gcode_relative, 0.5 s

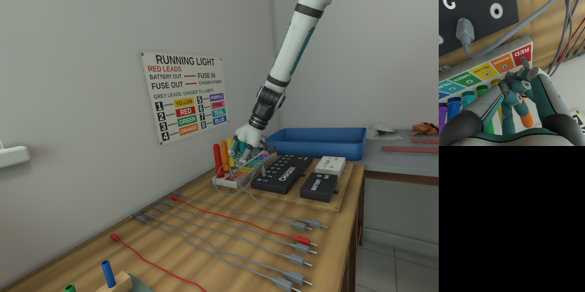R 690 -93 73, 49 18 -85, 82 25 52, 18, tips 0 29 99, 11 -1 142, 6 -9 116, -6 -10 116, -12 -2 143. Base. Camera 308 489 319, 59 -77 -24, -80 -58 -13

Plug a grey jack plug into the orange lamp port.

G91 G1 X6.8 Y-1.2 Z-6.6 A-0.3 B-0.6 C0.3 S19.0
